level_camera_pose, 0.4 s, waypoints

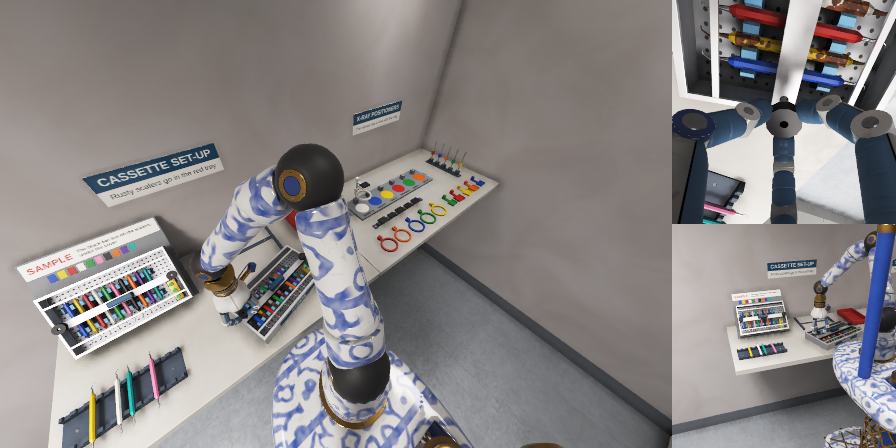R -275 653 283, -1 100 0, 61 1 -79, 21, tips 0 -18 146, 16 9 146, -16 9 146. Base. Camera 733, 0 71 71, 100 0 0
R431663321499600500561501421021t500500500i500500500m500500500 B500500500

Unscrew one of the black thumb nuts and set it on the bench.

R431662320499600500538501408007t500516493i482490489m520487487
